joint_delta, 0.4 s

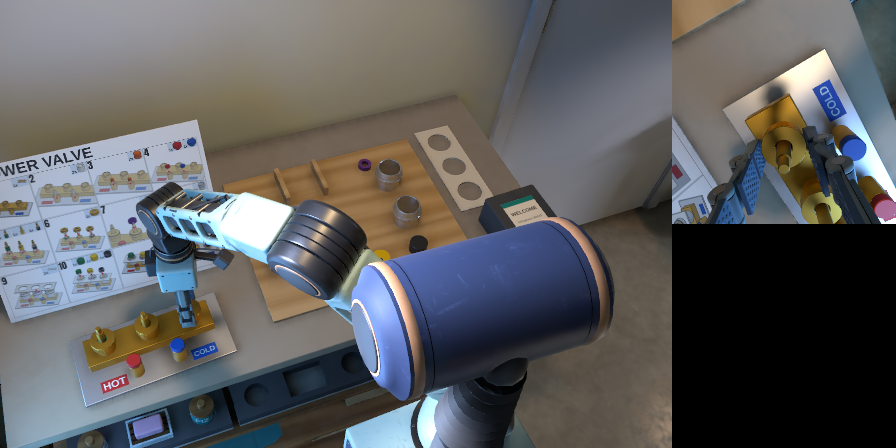R joints -59 37 -27 94 20 54 128, 436 334 70, -1 0 -100, -97 23 1, 42. Torso joints 348. Base. Camera -262 390 1193, 55 -27 -79, -39 -92 5

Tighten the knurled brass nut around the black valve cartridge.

R469505461507519497639510 B500500500
